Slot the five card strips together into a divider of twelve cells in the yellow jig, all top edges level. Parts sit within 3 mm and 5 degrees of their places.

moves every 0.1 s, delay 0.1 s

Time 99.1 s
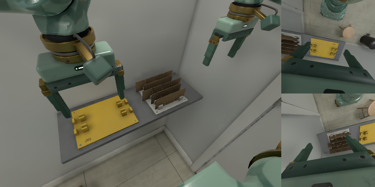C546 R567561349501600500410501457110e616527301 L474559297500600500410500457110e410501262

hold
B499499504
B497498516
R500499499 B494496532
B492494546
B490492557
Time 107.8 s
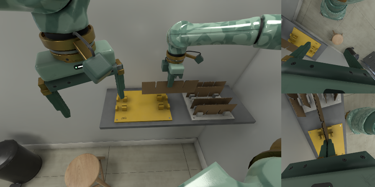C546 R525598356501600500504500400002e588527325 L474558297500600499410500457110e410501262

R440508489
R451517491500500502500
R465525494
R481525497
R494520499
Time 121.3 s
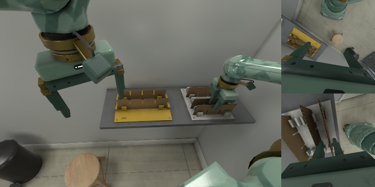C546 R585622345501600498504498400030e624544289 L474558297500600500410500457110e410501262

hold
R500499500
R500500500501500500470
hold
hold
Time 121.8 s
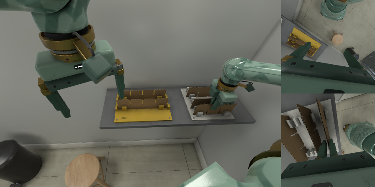C546 R585622344501600499504499400002e624544289 L474558297500600500410500457110e410501263

hold
hold
hold
R500489502
R499477502
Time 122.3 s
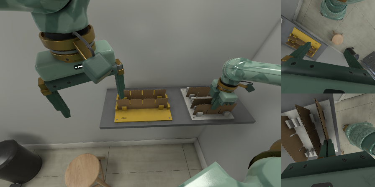C546 R585621344501600498504498400002e624544289 L474558297500600500410500457110e410501262

R497462502
R491451502
R474452499
R456459498499501500500
R444471501499508500500
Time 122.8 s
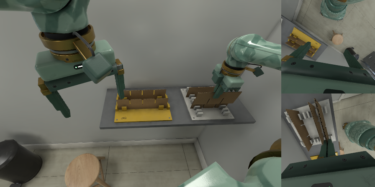C546 R574599345501600500503500400002e623542292 L474558297500600500410500457110e410501263

R437481504499515500500
R437489507499521501500
R440493510500526501500e463480543
R444496511501528501500e461480538
R448497511501528500500e461483533
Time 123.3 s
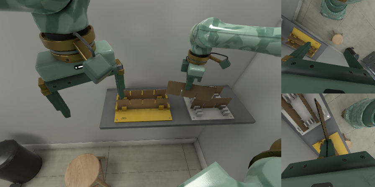C546 R542593349501600499464500407002e605532315 L474558297500600500410500457110e410501262

R451498511500528500500e460485527
R452498512500528501500
R453499512501528501500
R453500511501528500500
R454501512501528500500
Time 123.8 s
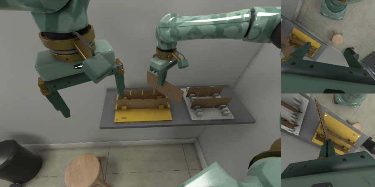C546 R517593356502600499422501437002e581524328 L474558297500600500410500457110e410501262

R454501512501528501500
R454502512501527501500
R455503511501527500500
R457505511501527500500
R462509510501524500500
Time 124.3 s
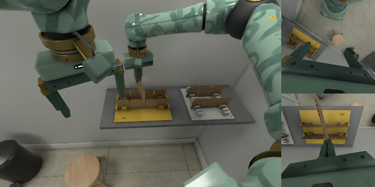C546 R493594362502600500401502483002e556522333 L474558297500600500410500457110e410501262

R476514506501514501500
R491516502501505501500
R499511500
hold
hold
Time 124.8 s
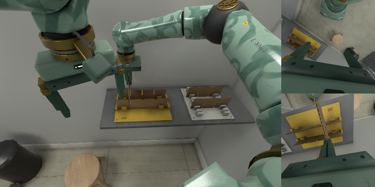C546 R486600364502600500400502496002e548526333 L474558297500600500410500457110e410501262

hold
R501507500499501501500
R501515500
R500520500499501501500
R500522499
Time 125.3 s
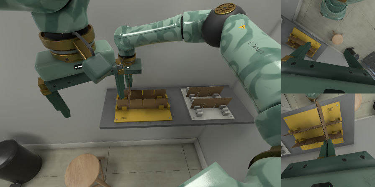C546 R486606364501600499400501497002e548529334 L474558297500600499410500457110e410501262

R500523499
R500523499e494510501
R500523500
R500522500
R500520500
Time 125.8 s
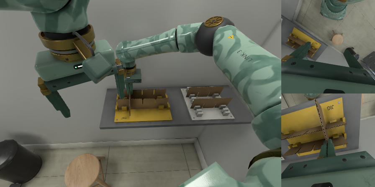C546 R486619364501600499400500497002e546536334 L474558297500600500410500457110e410501262

R500516500
R500509500
R501505500
hold
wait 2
R501503500499500500514
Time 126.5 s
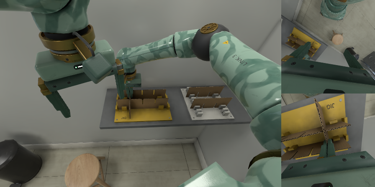C546 R486622364500600500400500497002e545538335 L474558297500600500410500457110e410501263

R501501500499500500528
hold
R500496499
R500488499
R501479499500499500500
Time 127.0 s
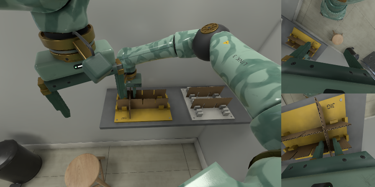C546 R487621364500600499400500497030e546537334 L474558297500600500410500457110e410501262

R506467499500497500500
R514461499500494500500
R532472497500486500500
R549488495500478500500
R557498494500475500500
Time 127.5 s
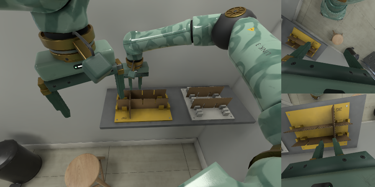C546 R499607363500600500403500477030e562530334 L474558297500600500410500457110e410501262

R558500494499474499500e552501490
R558501494499474499500
R558501494500474500500
R558501494500474500500
R558500495500474499500
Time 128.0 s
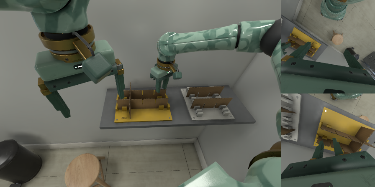C546 R530607360500600499424500435030e590533325 L474558297500600500410500457110e410501262

R558501494500474499500
R558501494500474499500
R558501494499474499500
R558501494499474499500
R558502494500474499500
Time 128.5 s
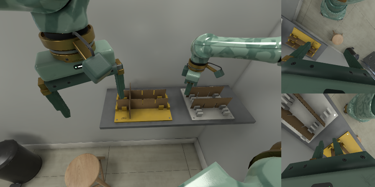C546 R561608357501600499464499407030e612538308 L474558297500600499410500457110e410501262

R558503494500475499500
R554503495500477499500
R546504496500479500500
R530508497500486500500
R515510498500493499500
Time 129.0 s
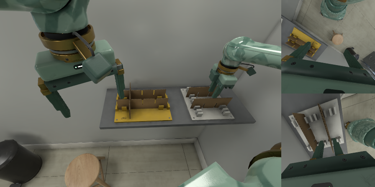C546 R586610354501600499502499400030e622541294 L474558297500600500410500457110e410501262

R505507499
R501502500
hold
hold
R499506499501501501500
R499513499
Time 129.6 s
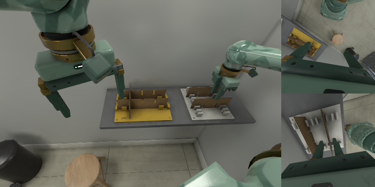C546 R587612354502600499504499400030e622541294 L474558297500600500410500457110e410501262

R499518499
R499520499
R500518499
R500512500
R500506500
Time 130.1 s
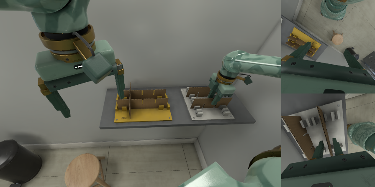C546 R587622354501600499504499400030e621542296 L474558297500600500410500457110e410501262

hold
hold
R500499499500501500470
hold
hold
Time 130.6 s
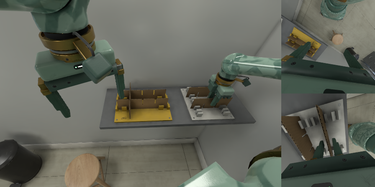C546 R587623354501600499503499400002e621542296 L474558297500600500410500457110e410501262

hold
hold
hold
R500489500
R500477500
R498463500
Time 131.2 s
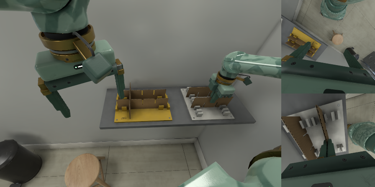C546 R587618354501600499503499400002e622542294 L474558297500600499410500457110e410501262

R494453499
R479451498
R462456498
R448468500499508500500
R441480501499517500500e477487534 Le501500500
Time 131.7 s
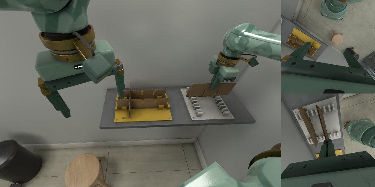C546 R572596354501600500498500400002e619539299 L474558297500600499410500457110e410501262

R443489502500522500500
R449492504500525500500
R453497503500527501500
R456498504500527501500
R458499505500527501500
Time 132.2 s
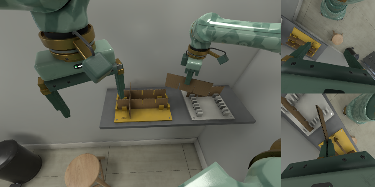C546 R545592356501600500453500412002e604532315 L474558297500600500410500457110e410501262

R459499505500527501500
R460500504501528501500
R461500504501528501500
R462500505500527501500
R462501505500527500500
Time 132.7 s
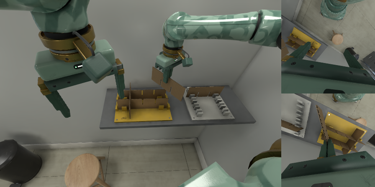C546 R523592359501600500415500447002e587527326 L474558297500600500410500457110e410501262

R461502505500527500500
R462503504501526501500
R464506504501525501500e465492509
R468509504500523501500e467497507
R480513502500514501500e478502505
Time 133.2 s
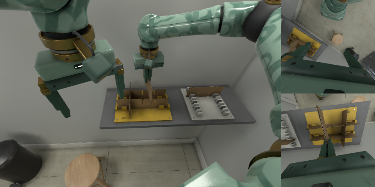C546 R504595361501600500400501492002e567523332 L474558297500600500410500457110e410501262

R493516501e492508503
R500511500
R502504499501500500500
R501500499
hold
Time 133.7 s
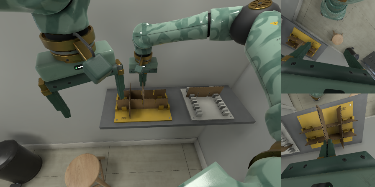C546 R502600362501600501400501496002e565526333 L474558297500600499410500457110e410501262

R500500500
R501507499
R501515499500501500500
R501520499
R500522499
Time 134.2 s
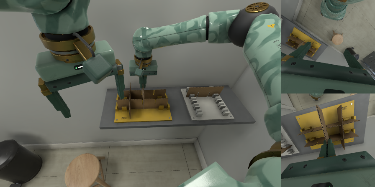C546 R502606362501600500400501497002e565529333 L474558297500600500410500457110e410501262

R500522500
R500523500
R500523500
R500521500
R501518499
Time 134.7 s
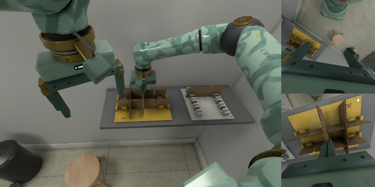C546 R502618362501600500400501497002e563536334 L474558297500600500410500457110e410501262

R500515499
R500509500
hold
R500500500
hold
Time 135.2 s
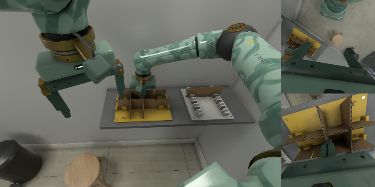C546 R502623362501600501400501497002e562538334 L474558297500600500410500457110e410501262

hold
R500500499
R500501499
hold
hold
R500499500
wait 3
R500500499500500500514
hold
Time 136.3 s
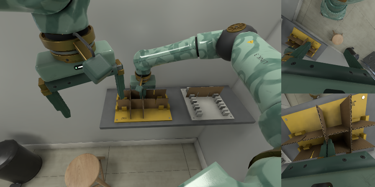C546 R502623362501600501400501497014e562538334 L474558297500600500410500457110e410501262

hold
R500500500
R500500500500500500514
hold
hold
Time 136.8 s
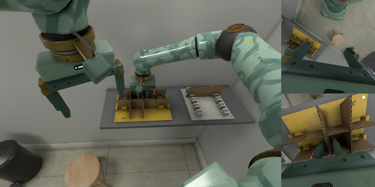C546 R502623362501600501400501497030e562539334 L474558297500600500410500457110e410501262

hold
R500496499
R500487499
R502475500500499500500
R507464501500496500500
R516463502500491500500
R531477504500483500500
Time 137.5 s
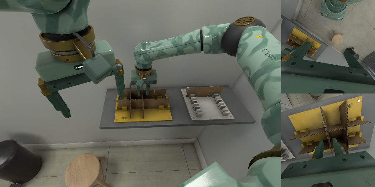C546 R504611362500600501400500492030e568532333 L474558297500600499410500457110e410501262

R543492506500477500500
R548499507500475500500
R548501507500475499500
R548501506500474499500
R547500507500474500500
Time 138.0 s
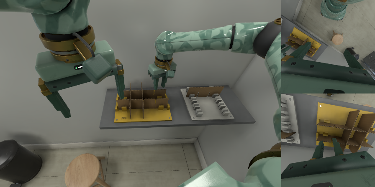C546 R527608365500600501413501451030e588535326 L474558297500600499410500457110e410501262

R547499507500475500500
R547500507500475499500
R547500507500474499500e524501483
R547500507500474500500
R547500507500475500500
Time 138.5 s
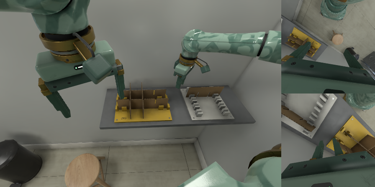C546 R553608369500600500446500416030e603538317 L474559297500600500410500457110e410502262

R548501507501475499500
R547501507501474499500
R546501507500475500500
R542502506500477500500
R534505505500481499500
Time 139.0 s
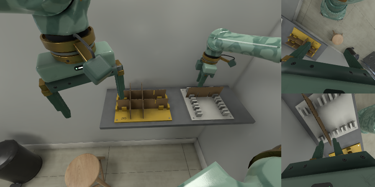C546 R578609373499600499489499401030e611540309 L474559297500600500410500457110e410502263

R521508503501488499500
R509509501501495500500
hold
hold
hold
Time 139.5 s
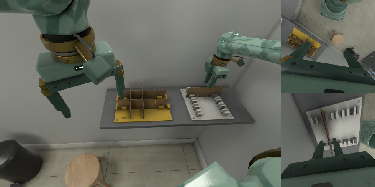C546 R586613374500600500504500400030e612541308 L474559297500600500410500457110e410502263

R500506499500500499500
R501514499
R500519499499500499500
R500520499
R500517500
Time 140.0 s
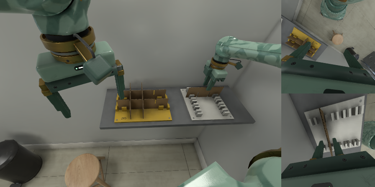C546 R586619374501600499505499400030e610543310 L474559297500600500410500457110e410502263

R500513500
R500507499
hold
hold
R500499500501500500470
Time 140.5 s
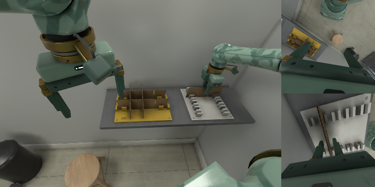C546 R586624374501600499505499400030e610544311 L474559297500600500410500457110e410502263

hold
hold
hold
hold
hold
R500490499
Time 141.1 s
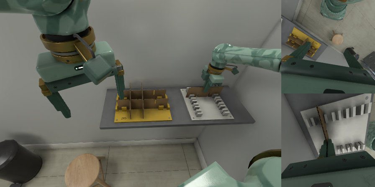C546 R586624374501600499504499400002e610544310 L474559297500600499410500457110e410502263

R500478499
R499463499
R495453499499500500500
R480452498
R465455497499502500500e493487509
